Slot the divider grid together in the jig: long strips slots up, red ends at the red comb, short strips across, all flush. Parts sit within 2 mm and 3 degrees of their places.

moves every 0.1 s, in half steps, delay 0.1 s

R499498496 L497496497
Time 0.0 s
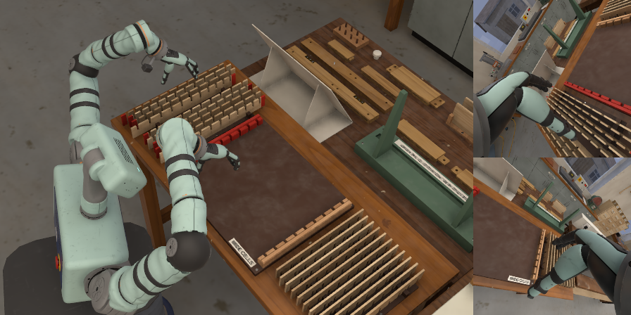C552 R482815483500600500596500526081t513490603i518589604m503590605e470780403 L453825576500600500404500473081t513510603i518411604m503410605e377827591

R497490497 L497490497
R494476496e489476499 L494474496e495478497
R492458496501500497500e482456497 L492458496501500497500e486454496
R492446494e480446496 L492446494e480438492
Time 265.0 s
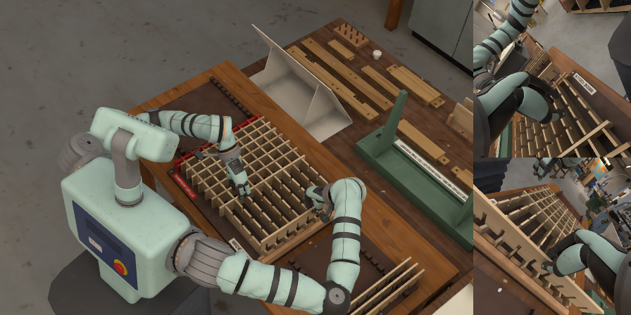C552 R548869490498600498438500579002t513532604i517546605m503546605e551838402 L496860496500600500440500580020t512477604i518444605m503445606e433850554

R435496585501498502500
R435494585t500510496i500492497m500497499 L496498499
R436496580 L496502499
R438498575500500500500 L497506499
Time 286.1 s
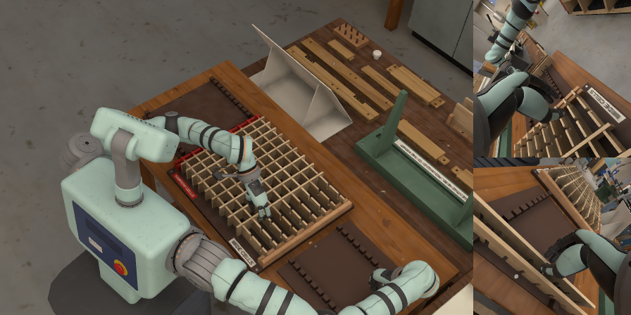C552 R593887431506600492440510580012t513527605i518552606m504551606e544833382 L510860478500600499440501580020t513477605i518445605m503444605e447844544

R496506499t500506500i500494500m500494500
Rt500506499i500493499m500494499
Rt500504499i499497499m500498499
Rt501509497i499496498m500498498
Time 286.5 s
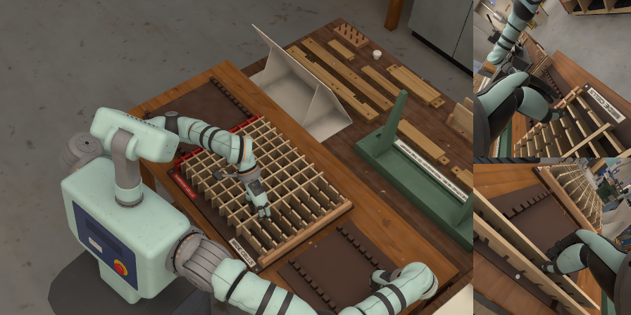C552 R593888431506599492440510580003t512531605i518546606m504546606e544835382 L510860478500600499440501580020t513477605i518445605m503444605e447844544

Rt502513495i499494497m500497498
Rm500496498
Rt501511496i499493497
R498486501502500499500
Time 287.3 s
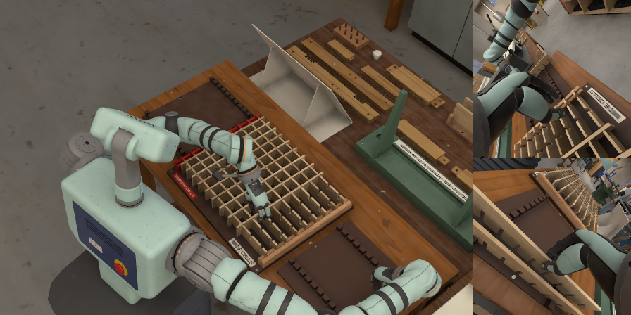C552 R593883431505600494440508580002t512532604i517546605m503547606e544832382 L510860478500600499440501580020t513477605i518445605m503444605e447844544

R497440497508500506500
R496452499506500504500
R496466499503500503500
R496482499
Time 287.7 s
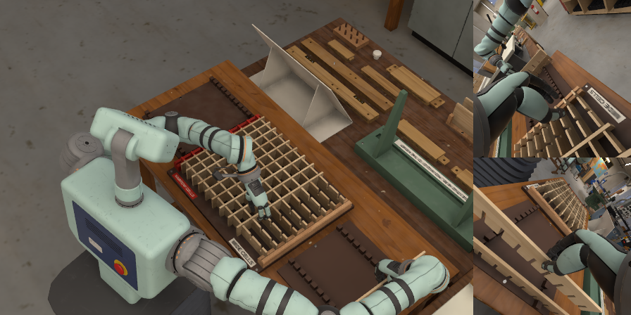C552 R593871431501600500440501580002t512533604i517547605m503547606e544827381 L510860478500600499440501580020t513477605i518445605m503444605e447844544

R497492499
hold
hold
hold
hold
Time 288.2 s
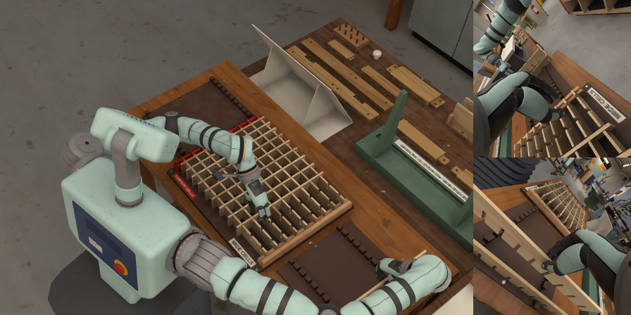C552 R593870430500600500440500580002t512533604i517547605m503547606e545826382 L510860478500600499440501580020t513477605i518445605m503444605e447844544

hold
R494496500
hold
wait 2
R485494513 L497496499
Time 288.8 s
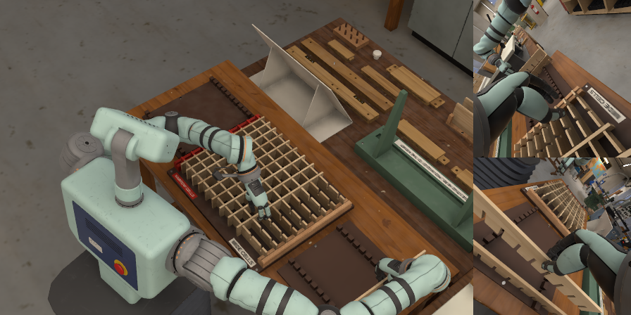C552 R593870431500600500440500580002t512533604i517547605m503547606e544826381 L510860478500600499440501580020t513477605i518445605m503444605e447844544

R473494532
R456494552
R443494569498498501500 L496496501502500499500
R436494580
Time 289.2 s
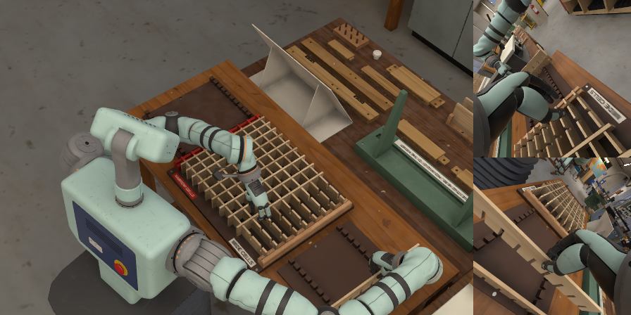C552 R588869437500600499440501580002t512533604i517547605m503547606e544826380 L510860478500600500440501580020t513477605i518445605m503444605e447843544

R433496583501500502500
R433496583501500502500
R433494583501498502500 L497496499
R433494585501498502500
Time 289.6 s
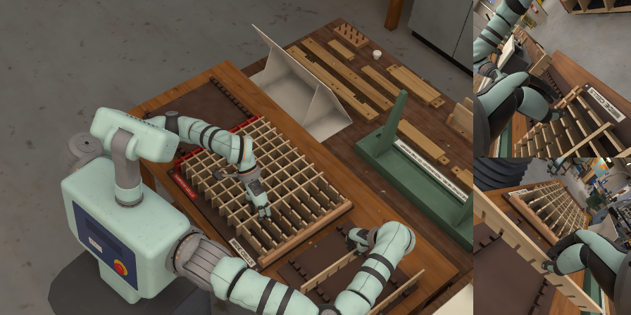C552 R576869453500600498440502580002t512533604i517547605m503547606e545828383 L510860479500600500440500580020t513477605i518445605m503444605e447843544

R433494585
R433494585501498502500
R433494583
R433494585501500502500
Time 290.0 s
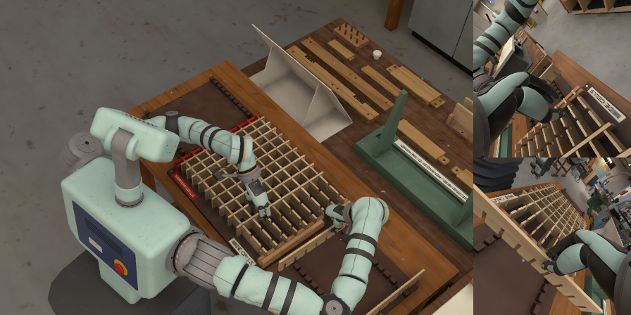C552 R560869474499600497438502579002t512533604i517547605m503547606e549833392 L510860478500600500440500580020t513477605i518445605m503444605e447843544

R435494585499500503500
R437496582t500510496 L497502499
R439498577 L496506499
R450504559500498500500 L496512499
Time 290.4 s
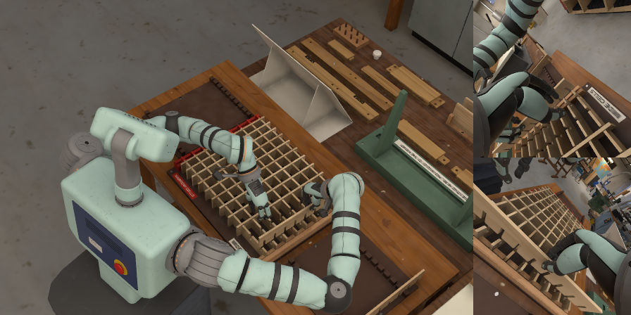C552 R547869492497600495438502578002t512533604i517547605m503547606e552837407 L510860478500600500440500580020t513477605i518445605m503444605e447843544

R466510538 L497518499500500500500
R483510518 L497518499
R493508504 L497512499
R496504499
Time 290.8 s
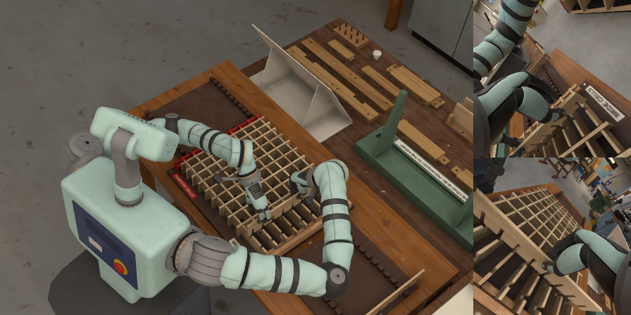C552 R540871501498600495437502578002t512532604i517547605m503547606e553840416 L510864478500600500440500580020t513477605i518445605m503444605e447846543

hold
hold
R498498501504500501500 L496518501
R498500501506502500500 L496536501
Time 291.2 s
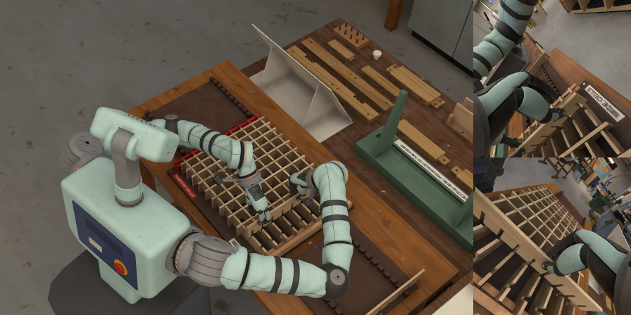C552 R540872501497600495437502578002t512532604i517547605m503547606e552841416 L510865478500600500440500580020t513477605i518445605m503444605e446846543

R497502499504502501500 L496530501498500501500
R497504499504502501500 L496518501
R497514499 L496512499
R496524499 L497510499
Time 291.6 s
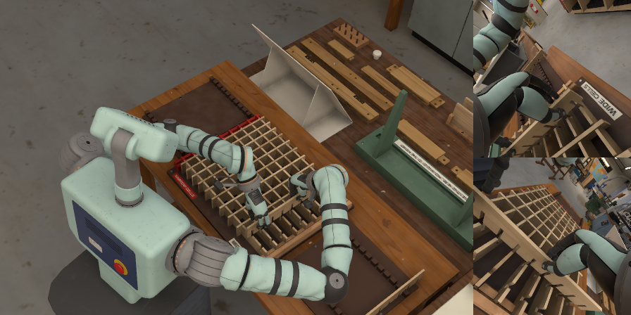C552 R540873501497600499438498579002t512532604i517546605m503547606e552843414 L510872479500600499440500580020t513477605i518445605m503444605e444851543

R496522501 L497520499
R498516501 L496528501t500496500i500502500m500502500
R497508499 L496520501t500494500i500504500m500505500
L498510501t500494500i500504500
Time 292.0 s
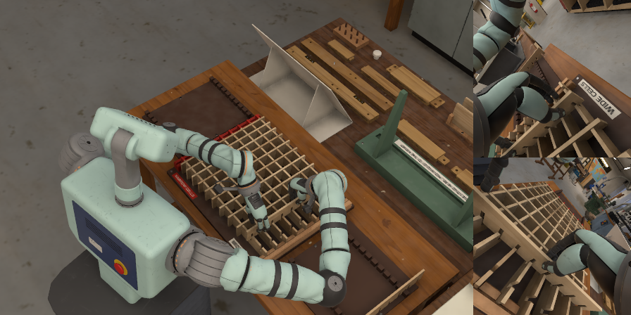C552 R540878501497600500438498579002t512532604i517547605m503547606e551846413 L510877478500600499440500580019t513476605i518445605m503444605e443854542

Lt500494500i500504500m500505500
Lt500495500i500505500m500505500
Lt500495500i500505500m500505500
Lt500494500i500505500m500505500
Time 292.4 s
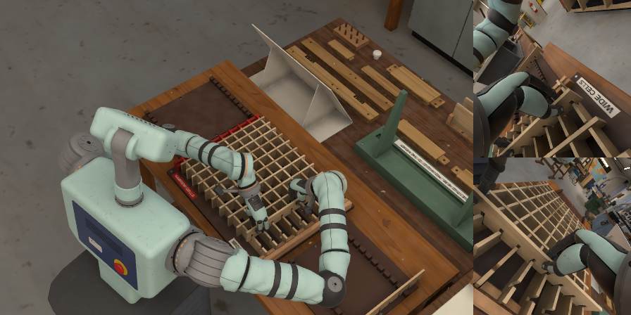C552 R540879501497600500438498579002t512532604i517547605m503547606e551846413 L510879479500600499440500580008t513470605i518450605m503450605e443855542

Lt500498499i500502500m500501500
Lt500494498i499503499m500501499
Lt501490496i499505498m500502498
Lt501488495i499506497m500504498
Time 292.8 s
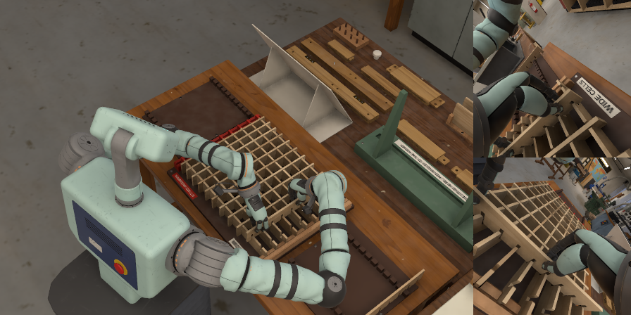C552 R540879501497600500438498579002t512532604i517547605m503547606e551846413 L510879479500600499440500580003t513468605i518453606m503452606e443855542

Li500507497
Lt501488496i500508497m501505498
hold
hold
R496498499499500498500 L496498499
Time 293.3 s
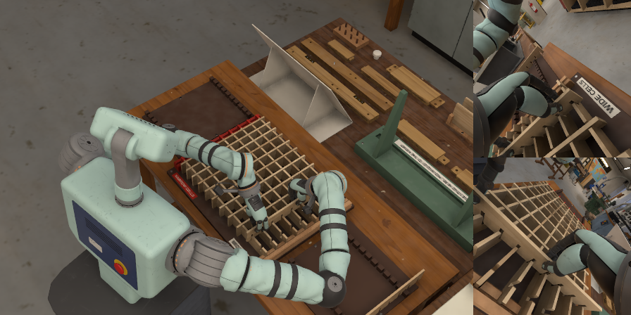C552 R540879501497600500438498579002t512532604i517546605m503547606e551846413 L510879479500600499440500580001t513467605i518453605m504453605e443855542

L496500499499500498500
R498498501497500499500 L496500501
R498500501497502499500 L496502501497500499500
R497506499 L496506499
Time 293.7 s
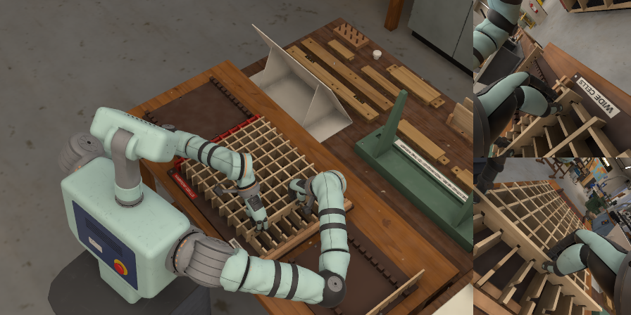C552 R540879501498600499438499579002t512532604i517546605m503547606e551846414 L510879479500600499440501580001t513467605i518453605m504453605e442856542

R497510499499500498500 L496510499
R498514501i500493498m500495498 L497516499
R498520501 L497520499e493520492
R497522499 L496522499e492522490
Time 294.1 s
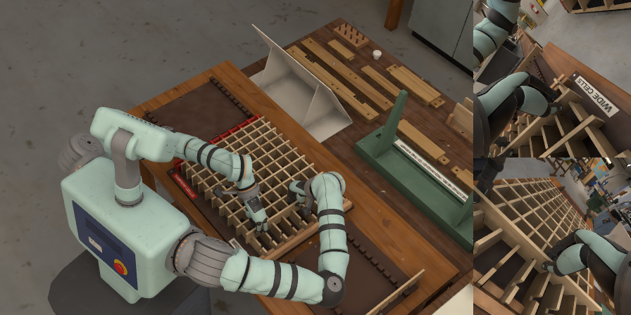C552 R540882501498600498439500579002t512532604i517547605m503547606e550847414 L510882479501600498440502580001t513467605i518453605m504453605e441858541

R497522499 L496522499
R497512499 L496512499
L497502499
hold
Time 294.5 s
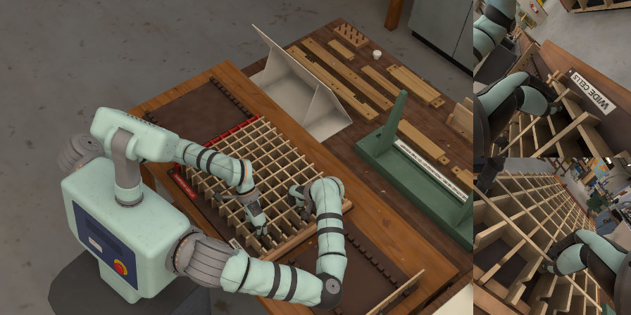C552 R540887501498600498439500579002t512532604i517546606m503546606e549850413 L509886479501600498440502580001t513467605i518453605m504453605e439862540

hold
R498500501t500508498i500495498m500497498 Lt501491497i499505498m500503499
Rt500503499i500498499m500499499 L497500499t500497499i500502499m500501499
Rt500499500i500501500m500501500 Lt500501500i500499500m500499500
Ri500502500m500501500 Lt500501500i500499500m500499500
R497490499t500498500i500502500m500502500 L498490501t500502500i500498500m500498500
R497478499t500498500i500502500m500503500 L498478501t500499500i501500500m500499500
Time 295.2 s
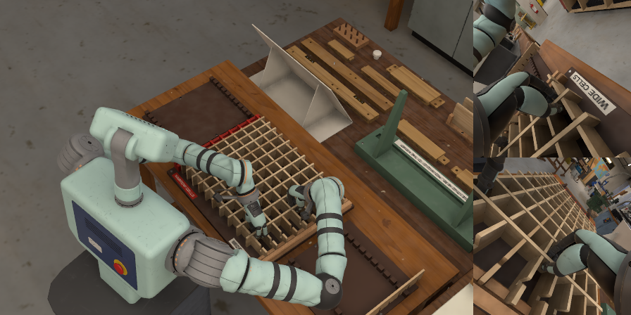C552 R540887501498600498439500579004t512531604i518547606m503547605e549850413 L509887479501600498440502580004t513468605i518452605m504452605e439862540

R499464496t500497500i500503500m500504500 L497462499t500503500i500497500m500497500
R503456491i500503500 L500446494t500508500i500493500m500493500
R517460473499500498500 L509434482i499494500m500494500
R531470454497500497500t501499500 L518426473502500499500
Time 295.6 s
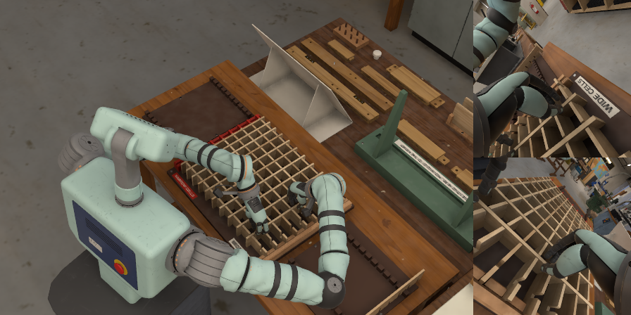C552 R540882501498600498439501579010t512528604i518550606m503551605e551846412 L510881478501600498440502580008t512470605i519450605m504449605e442857541

R546484434495500497500m501500500 L524426465
R555492423495500497500 L525432462503500501500
R558494420494500496500 L518448471e533464472
R560496419494500496500 L509466482
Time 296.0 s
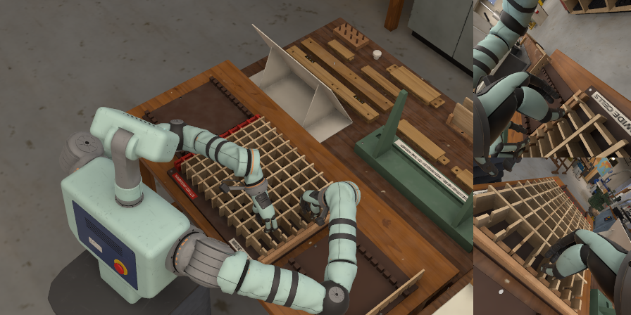C552 R550877487501600496439504579012t513527604i518552606m503552606e551840402 L515865471500600500440500580020t512477605i518445605m504444605e452844537

R558496420494500496500 L501482491
R558496420494500496500
R559496417494500494500
R559496417494500494500e487482466
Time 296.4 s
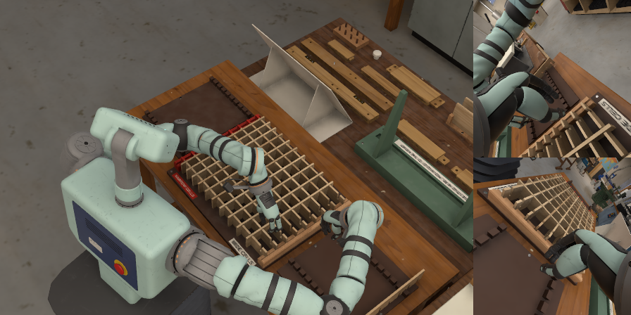C552 R564877469504600493439508579012t513527604i518552606m504552606e548833390 L517860469500600500440500580020t512477605i518445605m504444605e454842535

R559496417494500496500
R559496417494500496500
R559496417494500494500
R557496418494502494500
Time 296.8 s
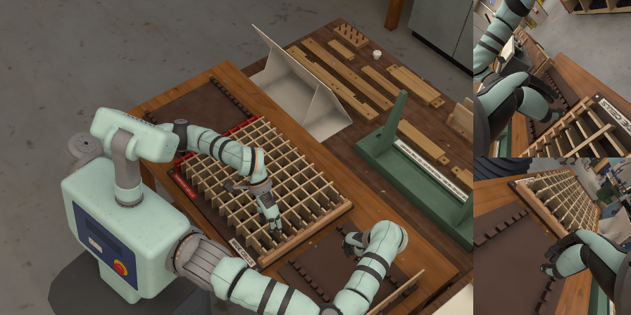C552 R578877451507599489440513579012t513527604i518552606m504552606e545828383 L517860469500600500440500580020t512477605i518445605m504444605e454842535

R558498420494502496500
R555500423494500496500
R544508435494500496500
R532518451494500496500
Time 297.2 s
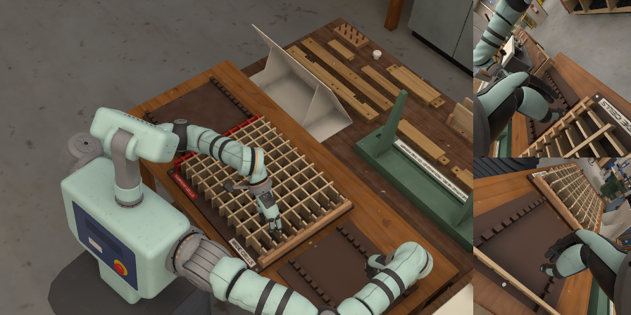C552 R591877433510599486441517579012t513527604i518552606m504552606e544826381 L517860469500600500440500580020t512477605i518445605m504444605e454842535

R518520471
R506518487
hold
R496500501
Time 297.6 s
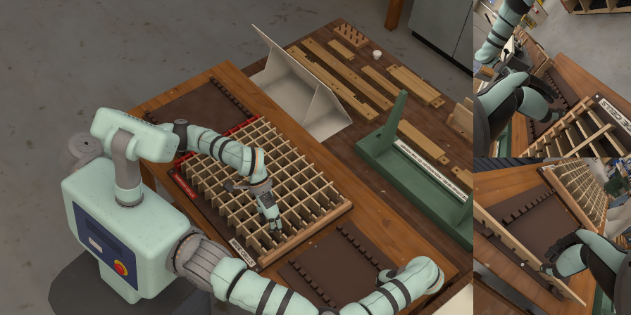C552 R597881426512598484441519578012t513527604i518552606m504552606e544828381 L517860469500600500440500580020t512477605i518445605m504444605e454842535

hold
hold
R497510499
R497524497
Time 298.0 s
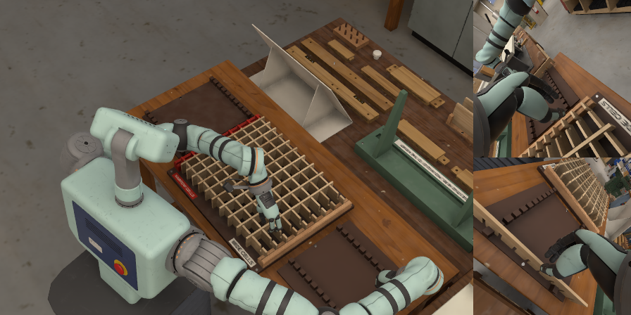C552 R597882426512598484441520578012t513527604i518552606m504552606e544828381 L517860469500600500440500580020t512477605i518445605m504444605e454842535

R496526499
R496520499t500503500i500496500m500497500
R496512499t500505500i500494500m500494500
R496506499i500494500
